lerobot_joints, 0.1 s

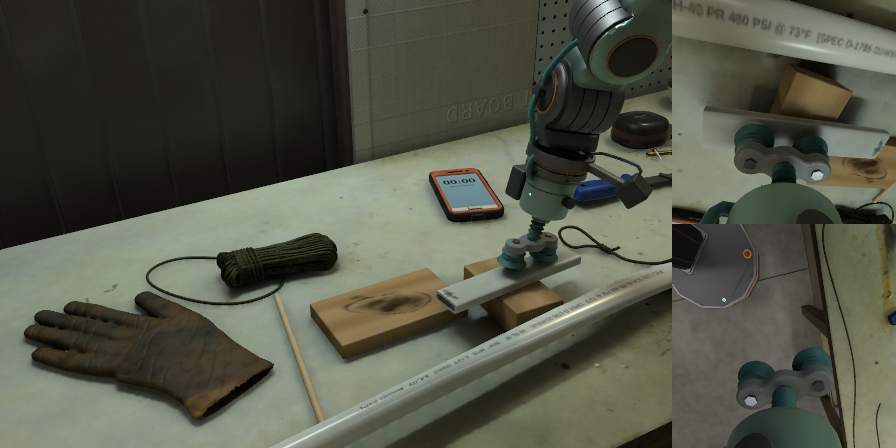R joints 143 3 58 101 43 -46 58, 459 20 1141, 0 9 -100, 69 72 7, 40. L joints 129 6 -43 110 -18 -23 22, 416 532 957, -10 19 -98, -73 65 20, 40. Torso joints 700. Camera -255 491 1353, 82 33 -46, 34 -94 -6
{"right_j1.pos": 142.5, "right_j2.pos": 2.5, "right_j3.pos": 57.7, "right_j4.pos": 100.6, "right_j5.pos": 43.0, "right_j6.pos": -45.6, "right_j7.pos": 58.3, "right_grip.pos": 100, "left_j1.pos": 129.1, "left_j2.pos": 5.8, "left_j3.pos": -42.9, "left_j4.pos": 110.4, "left_j5.pos": -17.8, "left_j6.pos": -22.8, "left_j7.pos": 21.5, "left_grip.pos": 100, "t1.pos": 699.7}

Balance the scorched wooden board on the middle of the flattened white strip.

{"right_j1.pos": 142.6, "right_j2.pos": 2.5, "right_j3.pos": 57.8, "right_j4.pos": 100.6, "right_j5.pos": 43.0, "right_j6.pos": -45.6, "right_j7.pos": 58.4, "right_grip.pos": 100, "left_j1.pos": 133.7, "left_j2.pos": 5.6, "left_j3.pos": -45.2, "left_j4.pos": 114.2, "left_j5.pos": -18.5, "left_j6.pos": -18.9, "left_j7.pos": 18.8, "left_grip.pos": 100, "t1.pos": 699.8}
